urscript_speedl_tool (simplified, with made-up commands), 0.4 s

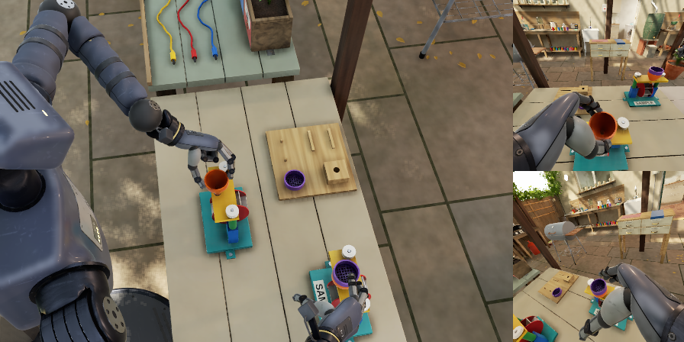R 163 1100 393, -25 64 72, 94 0 33, 96, tips 15 -12 123, 21 106 124, 4 106 125, -13 107 122, -28 104 102. L -69 1179 692, 26 81 -53, -91 3 -41, 50, tips 15 -14 124, 24 -80 125, 6 -79 125, -10 -42 56, -22 -42 51. Base. Camera 1403, 2 86 52, 100 -2 0

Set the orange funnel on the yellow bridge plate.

right: speedl(in_tool([0.000, 0.000, 0.000, 0.00, 0.00, 0.00]), a=5)
right: rq_move(0)
right: set_thumb([0.000, 0.000, 0.000])
right: set_index([0.000, 0.000, 0.000])
right: set_middle([0.000, 0.000, 0.000])
right: set_ring([0.000, 0.000, 0.000])
right: set_little([0.000, 0.000, 0.000])
left: speedl(in_tool([-0.011, -0.001, 0.015, 0.00, 0.00, 0.00]), a=5)
left: rq_move(160)
left: set_thumb([0.000, 0.000, 0.000])
left: set_index([0.000, 0.000, 0.000])
left: set_middle([0.000, 0.000, 0.000])
left: set_ring([0.000, 0.000, 0.000])
left: set_little([0.000, 0.000, 0.000])
set_base([0.000, 0.000, 0.000])
